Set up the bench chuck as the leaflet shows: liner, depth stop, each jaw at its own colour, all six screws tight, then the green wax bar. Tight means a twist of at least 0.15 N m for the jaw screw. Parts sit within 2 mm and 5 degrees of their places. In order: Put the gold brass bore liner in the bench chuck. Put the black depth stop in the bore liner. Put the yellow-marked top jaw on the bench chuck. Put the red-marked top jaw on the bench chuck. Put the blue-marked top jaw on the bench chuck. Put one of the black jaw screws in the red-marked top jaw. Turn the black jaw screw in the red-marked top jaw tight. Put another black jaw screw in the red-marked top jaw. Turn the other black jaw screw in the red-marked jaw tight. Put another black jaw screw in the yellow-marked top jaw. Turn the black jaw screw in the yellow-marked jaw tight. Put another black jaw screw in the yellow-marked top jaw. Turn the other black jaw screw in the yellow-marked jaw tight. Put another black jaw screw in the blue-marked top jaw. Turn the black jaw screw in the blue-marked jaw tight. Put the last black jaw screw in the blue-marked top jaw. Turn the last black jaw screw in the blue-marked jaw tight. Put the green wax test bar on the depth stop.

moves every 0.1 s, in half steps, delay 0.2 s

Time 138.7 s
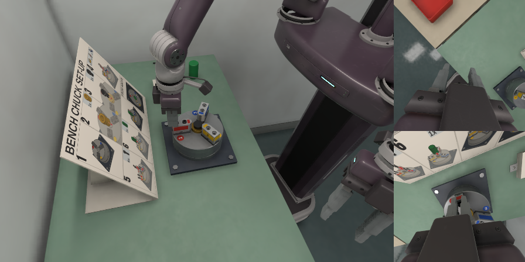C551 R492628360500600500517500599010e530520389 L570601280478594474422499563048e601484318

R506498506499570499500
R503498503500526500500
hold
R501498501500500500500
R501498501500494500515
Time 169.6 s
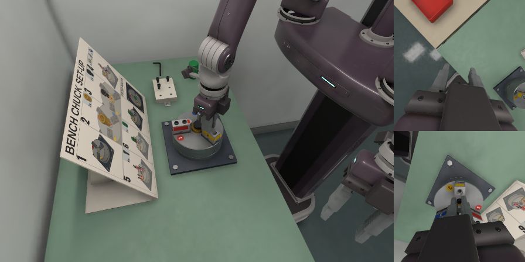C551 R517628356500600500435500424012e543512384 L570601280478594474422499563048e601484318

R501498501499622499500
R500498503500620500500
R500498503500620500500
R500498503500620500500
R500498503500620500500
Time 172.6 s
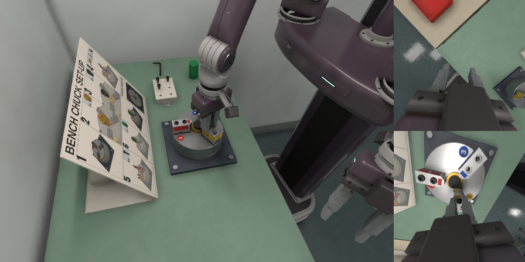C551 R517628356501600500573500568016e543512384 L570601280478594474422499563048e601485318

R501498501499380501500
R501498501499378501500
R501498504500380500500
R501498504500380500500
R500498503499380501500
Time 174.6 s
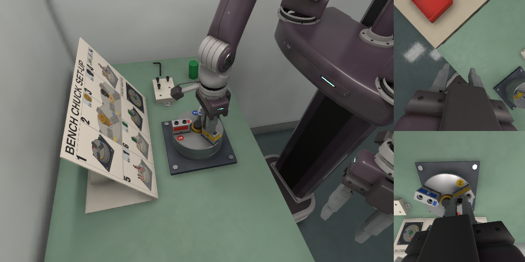C551 R517628356501600501547500412016e543512384 L570601280478594474422499563048e601485318

hold
R500498503500536500483
R500498503500570500500
R500498503500596500500
R500498503500612500500
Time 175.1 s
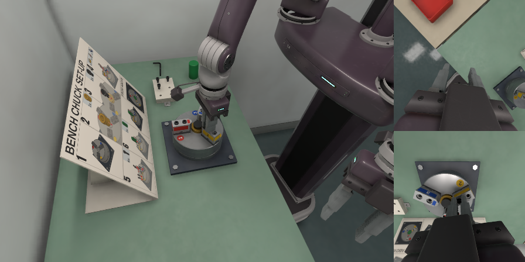C551 R517628356501600500526500403011e543512384 L570601280478594474422499563048e601485318

R500498503500620500500
R500498503500622500500
R500498503500622500500
R500498503500620500500
R500498503500622500500
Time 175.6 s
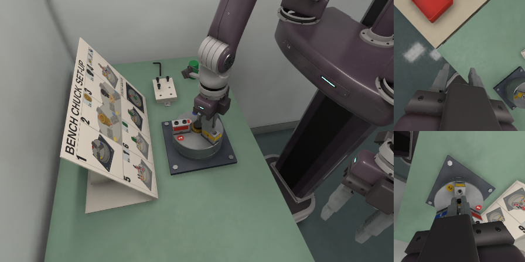C551 R517628356501600500435501424010e543512384 L570601280478594474422499563048e601485318

R500498503500622500500
R500498503499620499500
R500498503499622499500
R500498503501620499500
R500498503501620499500
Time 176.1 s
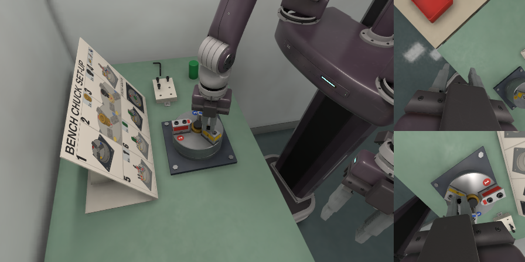C551 R517628356501600500407501537010e543512384 L570601280478594474422499563048e601485318

R500498503500622500500
R500498503499620501500
R500498503500620500500
R500498503499622499500
R500498503500622500500
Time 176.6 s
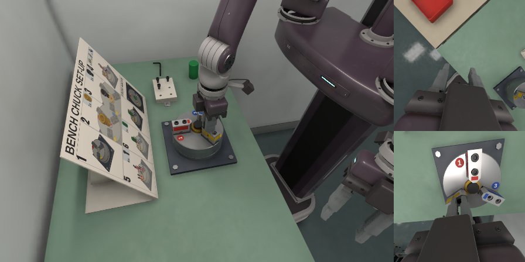C551 R517628356501600501492500600010e543512384 L570601280478594474422499563048e601485318

R500498503500616500500
R503498503499458501500
hold
hold
hold
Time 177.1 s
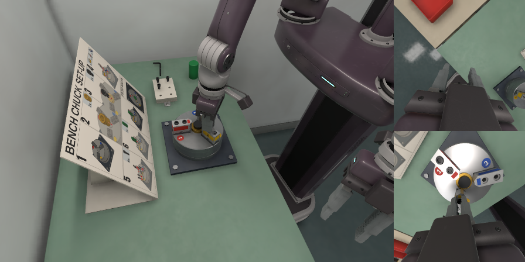C551 R517628356500600500522500597011e543512384 L570601280478594474422499563048e601485318

hold
R503498503500502497514
R503498503501502499506
hold
R501500501
hold
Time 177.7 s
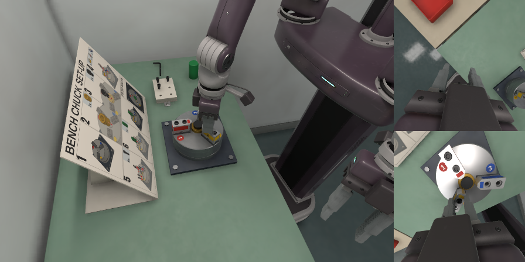C551 R517628356501600501519499598016e543512384 L570601280478594474422499563048e601484318

hold
hold
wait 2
R501498501500520500483
R500498503500540500500
R500498503500550500500
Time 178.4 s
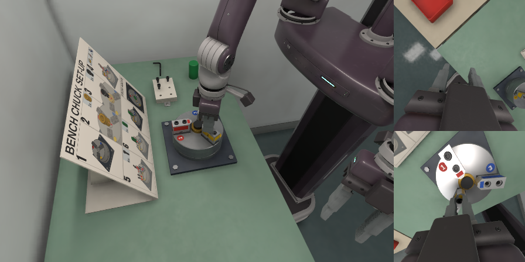C551 R517628356501600501521499598016e543513384 L570601280478594474422499563048e601485318

R500498503500548500500
R501498501500482500500
hold
hold
hold
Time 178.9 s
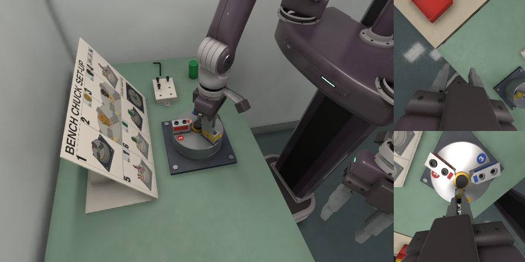C551 R517628356501600501536499593011e543513384 L570601280478594474422499563048e601485318

hold
R500498503499516501500
R500498503499532501500
R500498503500538500500
R500498503500536500500
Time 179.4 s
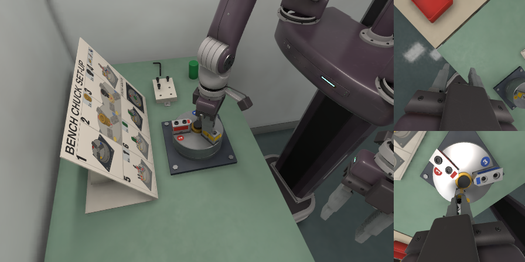C551 R517628356501600500545499590011e543512384 L570601280478594474422499563048e601485318

R500498503499522501500
hold
hold
R500498503500500500514
R500498503500500500512
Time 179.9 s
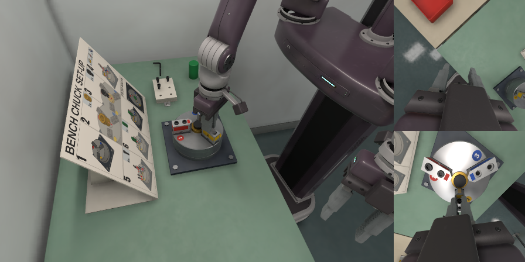C551 R517628356501600500559500581012e543512384 L570601280478594474422499563048e601485318

hold
hold
R503496503
R501486504500498500500
R499474507500494500500
R486466526500490500500
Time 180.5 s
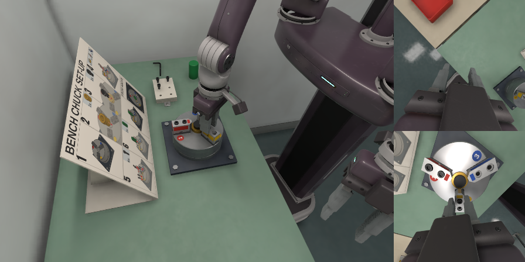C551 R517627356501600500559499581024e543512385 L570601280478594474422499563048e601485318

R469468548500486500500
R455482571500480500500
R446498584500474500500
R443510590500466500500
R441516591500460500500
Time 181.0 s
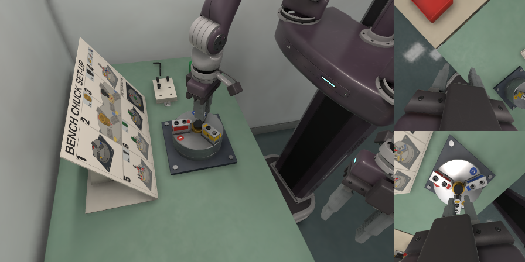C551 R509621367501600500547500588024e539507394 L570602280478594474422499563048e601485318

R441518591501454501500
R441520591501448501500
R441520591501446501500
R441522591501444501500
R441522588501446501500
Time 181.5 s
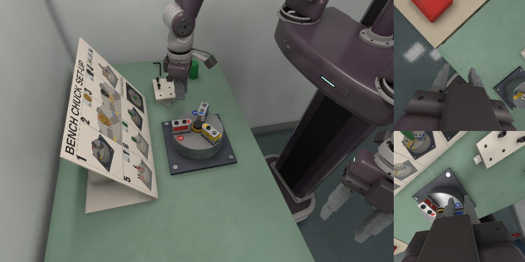C551 R493626390502600499508501600024e528511408 L570601280478594474422499563048e601484318

R441524588500452503500
R443530587500458503500
R447536583501464501500
R457546570501468501500
R467550551503474503500
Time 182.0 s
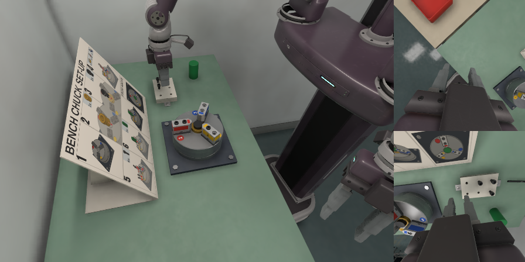C551 R479632411502600498468502595024e519518419 L570601281478594474422499563048e601484318

R480548531501480504500
R492544514500486503500
R499532504
R500520500
R501508499
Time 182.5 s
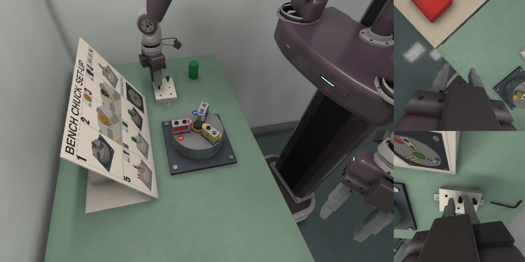C551 R471644423502600499448502585024e513531426 L570601281478594474422499563048e601484318

hold
hold
hold
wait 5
R501498499500500500476
hold
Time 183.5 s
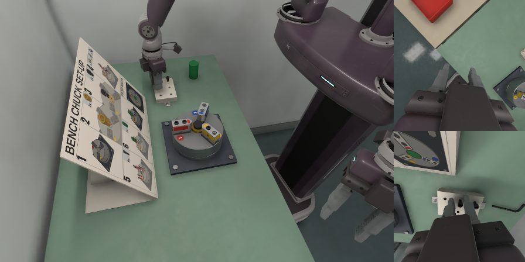C551 R471647422501600499447502585024e512534425 L570601280478594474422499563048e601484318

hold
hold
R501494501
R501484501
R503476500
R503472500
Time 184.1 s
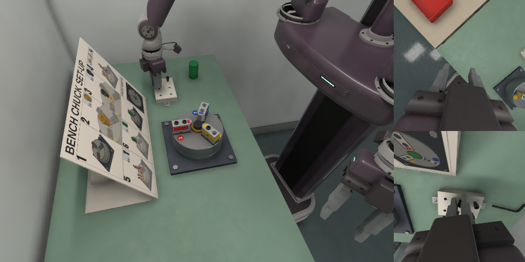C551 R471647422501600499447502585012e512533425 L570601280478594474422499563048e601484318

R506466497500492500500
R511456489500482500500
R522448472500466500500
R538446450500450500500
R550448434500436500500
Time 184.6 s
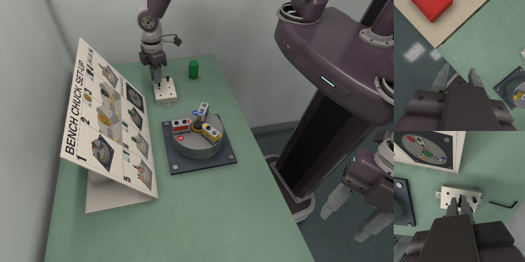C551 R473638420501600499440501580012e516524424 L570601281478594474422500563048e601484319

R557454425501426499500
R560460422500416497500
R561464420499410499500
R560468422499406499500
R559470423499404499500
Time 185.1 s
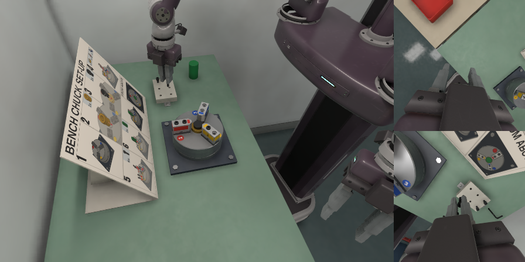C551 R486625402501600500403501526012e527510412 L570601280478594474422499563048e601485319

R557470425499404499500
R556470426499404499500
R557470427499404499500
R557470425499404499500
R559470423499406499500
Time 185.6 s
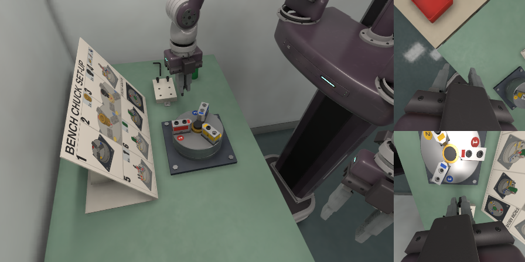C551 R501617382501600501419501442012e538503401 L570601280478594474422499563048e601485319

R560472419499408499500
R561478420497414497500
R560486422497422497500
R552502433499434499500
R538520450497450500500
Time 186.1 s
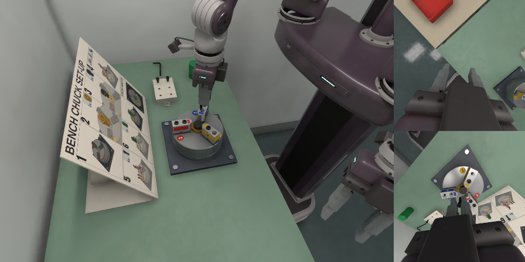C551 R515611363501600501482501402012e547500394 L570601280478594474422499563048e601485319

R524530470497466500500
R513528487497482500500
R504520499
R501512501
R500506503
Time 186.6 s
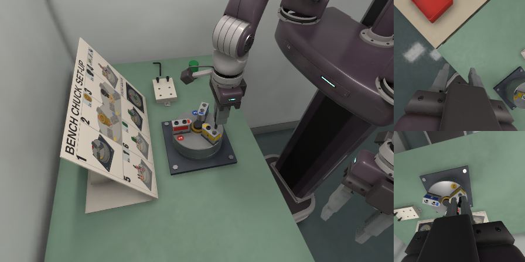C551 R524616352501600501522501402012e550504386 L570602280478594474422499563048e601485318

R501502501
hold
hold
hold
hold
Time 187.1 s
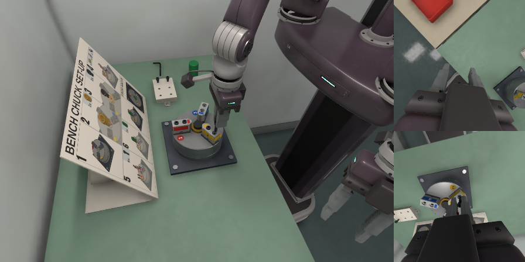C551 R524618352501600500522500402012e550505385 L570601280478594474422499563048e601485318

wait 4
R500498506
hold
hold
hold
R500502503500498500500
R499506501
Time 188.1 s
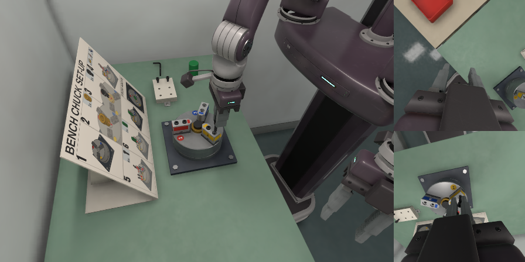C551 R524618352501600500522500402012e550505385 L570601280478594474422499563048e601485318

R497508503
R499508504
R500510506500500500500
R501510504
R500510503
